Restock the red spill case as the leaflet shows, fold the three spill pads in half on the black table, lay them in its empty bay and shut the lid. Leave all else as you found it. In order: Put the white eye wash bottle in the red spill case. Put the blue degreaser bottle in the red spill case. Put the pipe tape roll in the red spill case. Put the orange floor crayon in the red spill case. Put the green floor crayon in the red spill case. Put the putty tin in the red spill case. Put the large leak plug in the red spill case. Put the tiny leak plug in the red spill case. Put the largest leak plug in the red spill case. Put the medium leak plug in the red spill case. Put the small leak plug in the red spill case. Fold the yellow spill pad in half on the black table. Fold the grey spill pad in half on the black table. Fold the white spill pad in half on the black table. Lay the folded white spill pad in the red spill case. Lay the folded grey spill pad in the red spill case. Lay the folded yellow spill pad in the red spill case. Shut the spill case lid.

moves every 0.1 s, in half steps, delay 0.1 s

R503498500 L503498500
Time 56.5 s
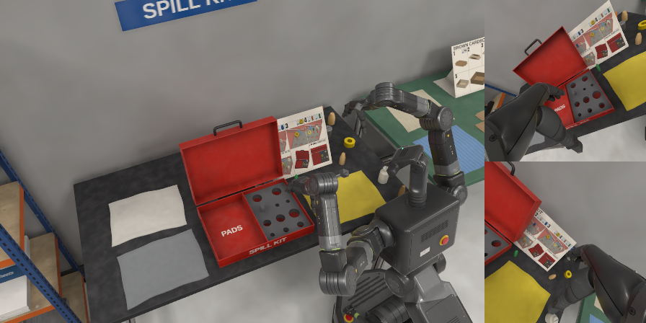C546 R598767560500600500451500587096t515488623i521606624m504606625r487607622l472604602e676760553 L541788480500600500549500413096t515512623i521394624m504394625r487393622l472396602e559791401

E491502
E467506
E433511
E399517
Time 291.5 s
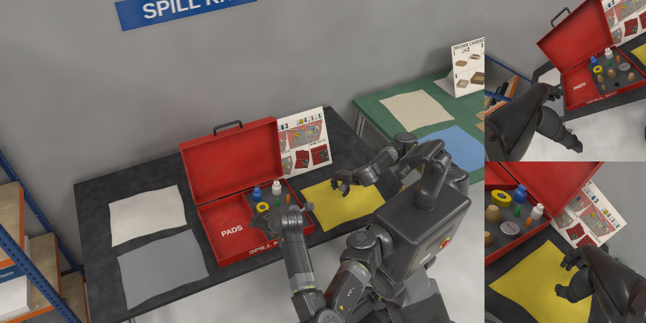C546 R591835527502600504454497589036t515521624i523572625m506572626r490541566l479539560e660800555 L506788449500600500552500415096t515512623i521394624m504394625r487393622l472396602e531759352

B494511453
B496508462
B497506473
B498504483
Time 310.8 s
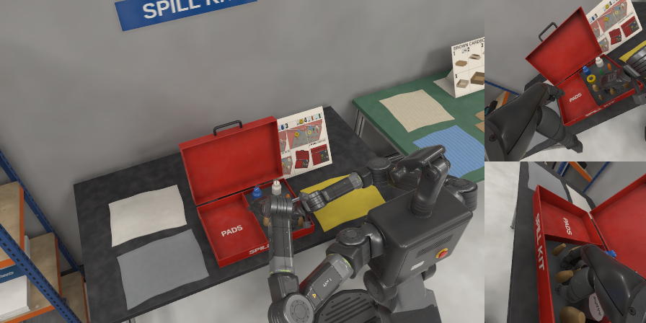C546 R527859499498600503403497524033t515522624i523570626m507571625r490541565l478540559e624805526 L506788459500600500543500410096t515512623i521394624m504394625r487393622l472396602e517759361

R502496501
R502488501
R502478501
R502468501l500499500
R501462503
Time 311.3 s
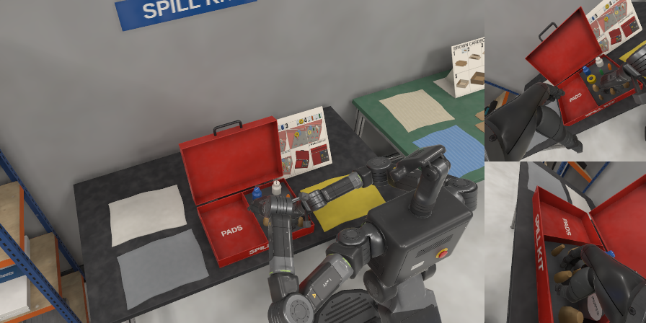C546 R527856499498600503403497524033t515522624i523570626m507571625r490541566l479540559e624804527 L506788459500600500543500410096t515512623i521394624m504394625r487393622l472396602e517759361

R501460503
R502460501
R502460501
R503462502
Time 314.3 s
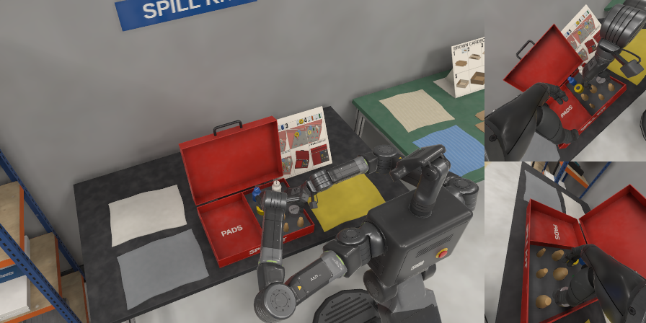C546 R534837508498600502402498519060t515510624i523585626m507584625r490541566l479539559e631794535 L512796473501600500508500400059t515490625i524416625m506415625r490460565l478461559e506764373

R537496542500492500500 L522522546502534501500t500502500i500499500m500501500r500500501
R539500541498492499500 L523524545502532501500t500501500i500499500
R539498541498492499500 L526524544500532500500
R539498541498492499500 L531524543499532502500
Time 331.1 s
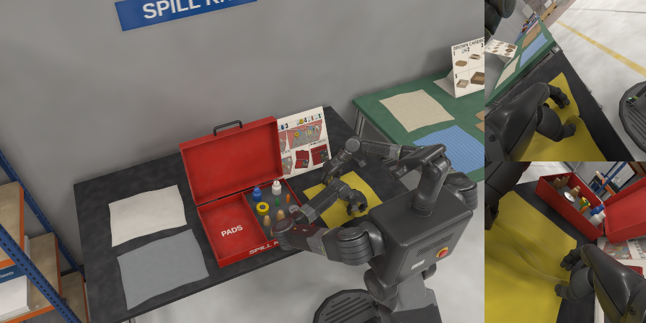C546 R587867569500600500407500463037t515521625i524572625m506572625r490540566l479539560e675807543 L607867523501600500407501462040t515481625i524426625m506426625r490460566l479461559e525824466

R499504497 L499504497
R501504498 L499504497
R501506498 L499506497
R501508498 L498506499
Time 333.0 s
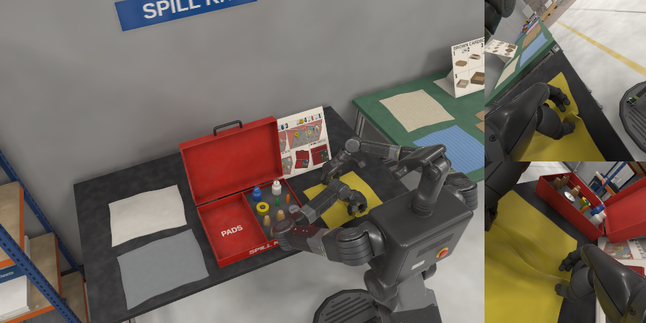C546 R587868569500600500407500463029t515522625i524561626m506571625r490540566l479539560e674808543 L608868523501600501407501462027t515474625i524426626m506437625r490460566l479461559e525824466

R503508499t500501499i500493499 Lt500495500m500504501
Ri500491499 L498506499t500495500m500504501
Rt500508498i499494498m500498499l500500499 Lt500495500m500505500
R506506499t500515498i498492497m500495499r500501498l500500498 Lt500494499m500507499
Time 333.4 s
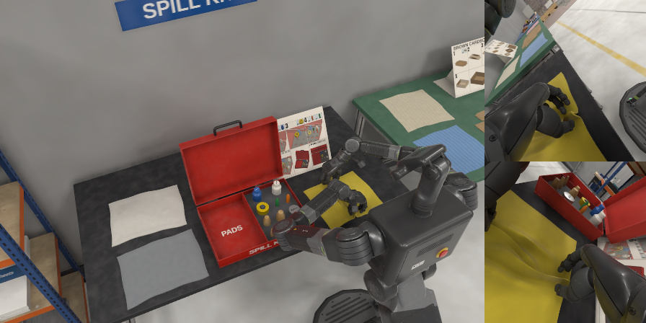C546 R587868569499600500407499463023t515525624i525557627m506569625r490540566l479539560e674808543 L607868523501600501407501462023t515472625i524426626m506442626r490460566l479461559e525824466

Rt501520496i497490496m500492498r500500497l501500497 L499504497t500498499m500507499
R506506499t501516496i498491496m500493498 Lm500506499
Rt501512496i498492497m499494498r500500497l501501497 Lm500505500
R503506499t501510497i498491497m499495499r500500497 Lm500505500
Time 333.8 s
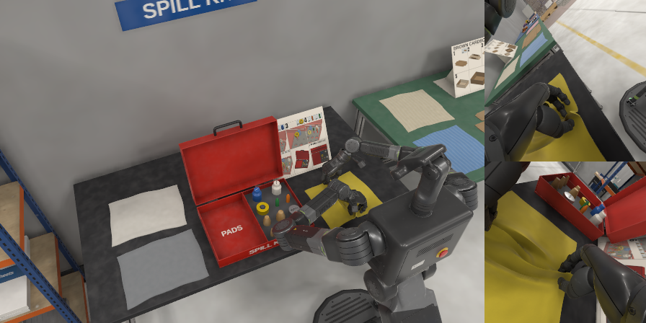C546 R587868569500600500407500463007t515536622i523553625m506563623r490540562l479540556e674808543 L608868523501600501407501462019t515472624i524426626m506449625r490460566l479461559e525824466

R503506499l500500498 Lt500499500m500503500
Rt501510497m500496499r500500497l500500498 L498506499t501492498i499505499m499502498r500500499
Rt501511497i498490497m500495499l500500498 Lt501486496i499509498m499505496r500500497l500500497
Rr500501497l500501498 Lt502481495i499511498m499507496
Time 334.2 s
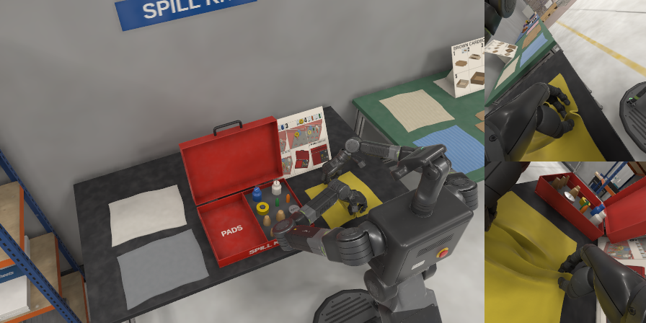C546 R587868568500600500407499463006t515536623i523553625m506561624r490540559l479540554e674808543 L608868523501600501407501462014t515468623i524427625m506451625r490459565l479461559e525824466

Rt501512497i498489497l500501498 Lr500500497l501500497
Rt501513496i498489496m500495498r500501498l500501498 Lr500500497l501499498
Ri498489496m500494498r500501498 Li499506499m499508496l501499498
Rt501514495l500501499 Lt501486496i499506499m499509496r500500497l500500498
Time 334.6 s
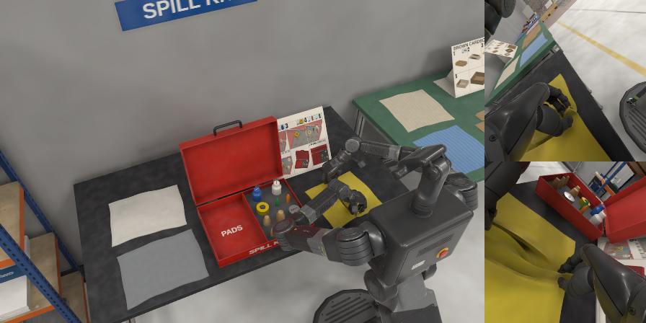C546 R587868569500600500407499463005t515536623i524551626m506560624r490541557l478541552e674808543 L608868523501600501407501462008t515465623i523433625m506450625r490460561l479460555e525824466

Ri497489496r500501499 L498506499r500500497l500500498
Ri497489496r500502499 Ll500500498
Rm500495498 Lt502486495i500505499m500510495r500499497l500499498
Rt502515495 Lt502485495l500499498
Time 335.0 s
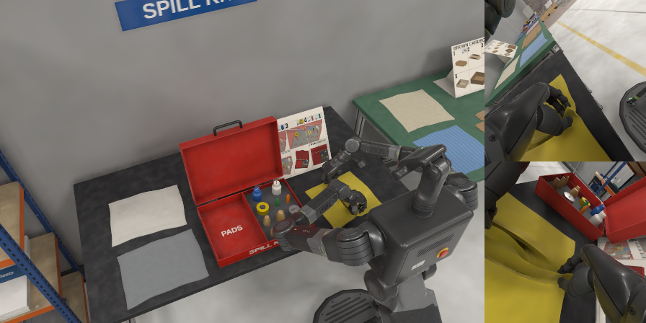C546 R587868568500600500407499463004t515535623i524550626m506559624r490543556l478542551e674808543 L608868524501600501407501462006t516465624i523436624m507451625r490459558l479460552e525824466

Rm500495498 L498504499499500502500
R506506499 Li499505499m498511495r499499499l500499499
Ri497489495 L498506496
R506508499 Lt500484495r499499499
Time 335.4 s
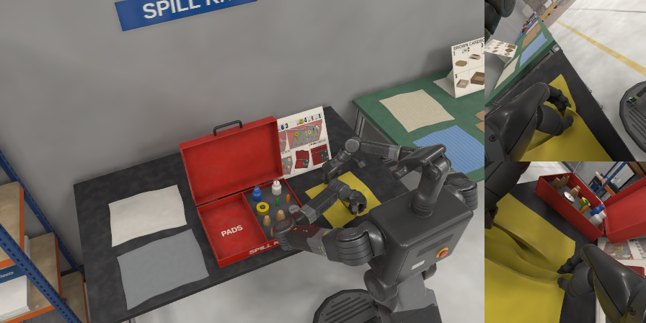C546 R587868568500600500407499463004t515535623i524551626m506558624r490543556l478542551e674808543 L608868524501600501407501462006t516465624i523437624m508451626r490458557l478459551e525824466

Lr500499499
hold
L498506496
hold
Li500505499
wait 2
R504502501 L498502496
R503498499 L498496496t501483494
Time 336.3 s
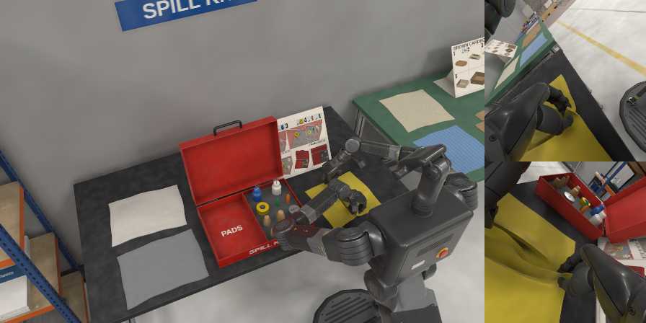C546 R587868569500600500407500463004t515536623i524551626m506558624r490543556l478542551e674808543 L608868524500600500407501462005t516465624i524438624m508451626r490458556l478458551e525824466

R503490499 L496488495
R501484498 L496480495
R501474498 L498472496
R499466497 L498466496i499503499
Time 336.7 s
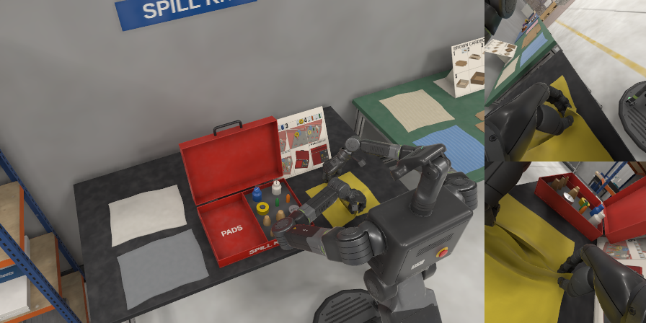C546 R587865569500600500407500463003t515536623i524551626m506557623r490543556l478542551e675807543 L607864523500600500407500462004t516465624i524440624m508451626r490458556l478458551e524823467

R498462496 L498464496
R498464496 L495464497
R495464497 L493464495
R493466495 L491466496
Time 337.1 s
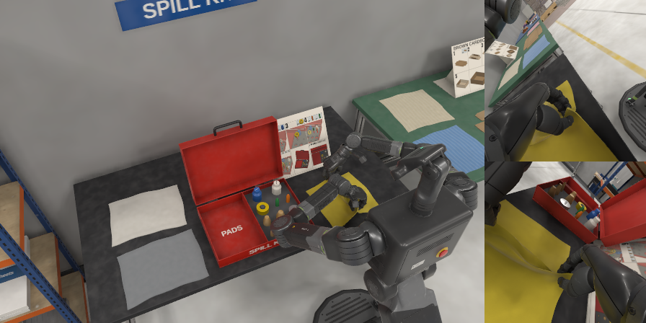C546 R587858569500600500407500463003t515536623i524551626m506557623r490543556l478542551e675804544 L606858523500600500407500462004t516465624i523440624m508451626r490458556l478458551e523820468

R490466493 L490466493
R490466493 L489466495
R489464495 L487466494
R487466494 L487468494
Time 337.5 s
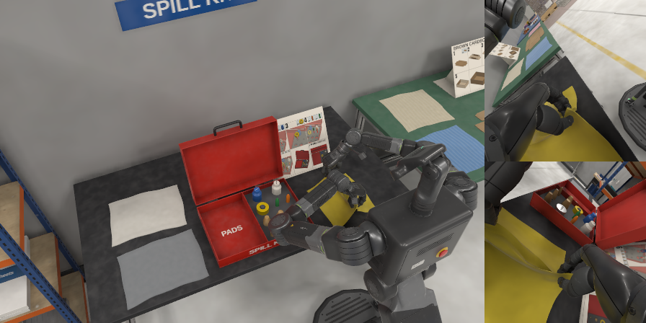C546 R585852568500600500407500463003t515536623i524551626m506557623r490543556l478542551e675801545 L604852522500600500407500462004t516465624i523440624m508451626r490458556l478458551e521818468

R486466493 L486466493
R487468494 L486466493
R487466494e494480505 L486466493
R488468492 L487468494
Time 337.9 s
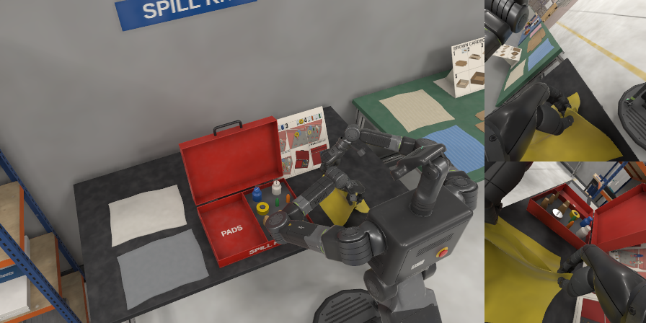C546 R582846567500600500407500463003t515536623i524551626m506557623r490543556l478542551e673799546 L601846521500600500407500462004t516465624i523440624m508451626r490458556l478458551e518815468

R488466492 L488468492
R488468492 L487468491
R487466494 L486468493
R487466494 L486466493
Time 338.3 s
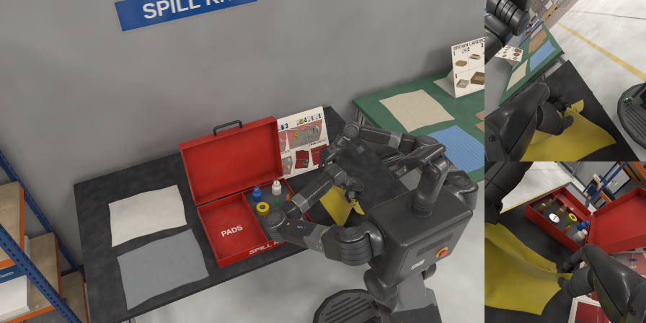C546 R580841566500600500407500463003t515536623i524551626m506557623r490543556l478542551e672796547 L599841520500600500407500462004t516465624i523440624m508451626r490458556l478458551e516812468

R487466494 L487466494
R487468494 L488466492
R487466494 L487466494
R488468492 L486468493
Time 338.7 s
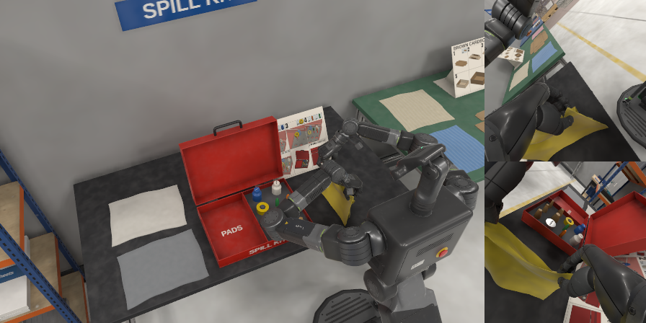C546 R578835565500600500407500463003t515536623i524551626m506557623r490543556l478542551e670793548 L596834519500600500407500462004t516465624i523440624m508451626r490458556l478458551e514809467

R488468492 L486468493
R488468492 L486468493
R489470495 L490470493
R492474494 L492476494
